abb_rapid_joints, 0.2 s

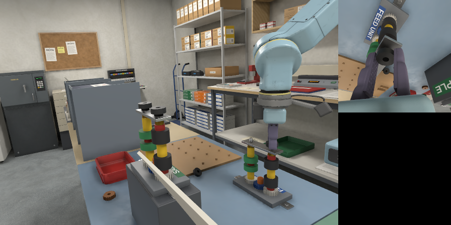R joints -23 35 -35 103 10 58 7, 563 -12 146, 1 -1 -100, 72 69 0, 24. Torso joints 534. Camera 981 324 344, -42 -88 -22, -89 45 -8
MoveAbsJ [-23.2,35.1,-35.0,102.8,9.8,58.0,7.3], vmax, fine, tool0;
g_MoveTo 24.2;
Set_torso [533.6];

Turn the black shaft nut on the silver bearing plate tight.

MoveAbsJ [-27.0,37.7,-42.3,102.3,14.9,60.7,28.2], vmax, fine, tool0;
g_MoveTo 18.4;
